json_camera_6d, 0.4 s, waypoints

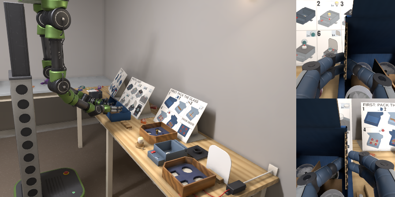R -222 76 1790, 87 0 49, 48 18 -86, 5, tips 0 -9 144, 12 13 146, -12 12 145. L -303 36 1939, 90 2 44, 40 38 -84, 0, tips 0 6 143, 12 -8 147, -12 -6 144. Base. Camera 714, 6 -95 -29
{"right": {"position": [-0.222, 0.076, 1.790], "rotation": [0.093, -0.983, -0.160, 0.476, 0.185, -0.860], "gripper": 0.005, "thumb": [0.000, -0.009, 0.144], "index": [0.012, 0.013, 0.146], "middle": [-0.012, 0.012, 0.145]}, "left": {"position": [-0.303, 0.036, 1.939], "rotation": [0.187, -0.926, -0.329, 0.400, 0.378, -0.835], "gripper": 0.000, "thumb": [0.000, 0.006, 0.143], "index": [0.012, -0.008, 0.147], "middle": [-0.012, -0.006, 0.144]}, "base": [0.000, 0.000, 0.000]}

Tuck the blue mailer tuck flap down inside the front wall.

{"right": {"position": [-0.267, 0.075, 1.752], "rotation": [0.204, -0.974, -0.100, 0.495, 0.190, -0.848], "gripper": 0.044, "thumb": [0.000, -0.031, 0.145], "index": [0.012, 0.030, 0.146], "middle": [-0.012, 0.030, 0.146]}, "left": {"position": [-0.302, 0.035, 1.937], "rotation": [0.176, -0.923, -0.343, 0.392, 0.385, -0.835], "gripper": 0.000, "thumb": [0.000, -0.019, 0.126], "index": [0.012, 0.024, 0.126], "middle": [-0.012, 0.010, 0.137]}, "base": [0.000, 0.000, 0.000]}
